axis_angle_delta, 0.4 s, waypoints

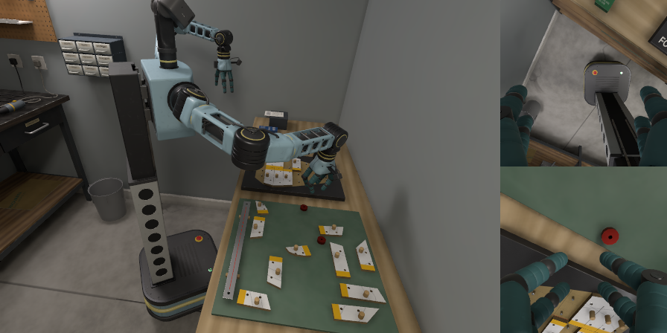R 468 -432 103, 0 14 -99, -100 0 0, 32, tips 19 -24 131, 19 24 132, -19 23 131, -19 -24 131. L 342 228 293, 0 0 -100, 0 -100 0, 112, tips 19 66 131, 19 -66 131, -19 -66 131, -19 66 131. Base. Camera -98 -1049 678, 36 76 -54, 91 -40 5

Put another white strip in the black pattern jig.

right position: -3.3 -14.1 0.0; rotation: 0.01 0.00 -1.00 36.3; gripper: 3.2; thumb: 0.0 0.0 0.0; index: 0.0 0.0 0.0; middle: 0.0 0.0 0.0; ring: 0.0 0.0 0.0
left position: 0.0 0.0 0.0; rotation: 0.86 -0.50 -0.06 0.1
base: 0.0 0.0 0.0
